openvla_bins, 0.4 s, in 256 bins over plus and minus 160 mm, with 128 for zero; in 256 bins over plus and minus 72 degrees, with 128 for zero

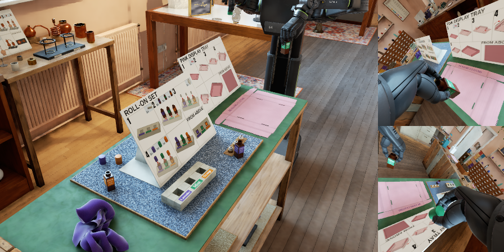R 200 -568 1648, -1 85 52, 2 52 -85, 19, tips 13 23 104, 19 55 105, 6 54 105, -9 36 47, -18 35 42. L 455 -393 1594, 0 85 52, 86 -27 44, 14, tips 13 -20 104, 12 -56 106, 5 -38 53, -9 -36 47, -18 -35 43. Base. Camera 1678, 0 -85 -52

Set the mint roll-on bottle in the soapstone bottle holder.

128 128 128 128 128 128 11 128 128 128 128 128 128 128 128 128 128 128 128 128 128 128 128 128 128 128 128 128 1 128 128 128 128 128 128 128 128 128 128 128 128 128 128 128 137 217 116
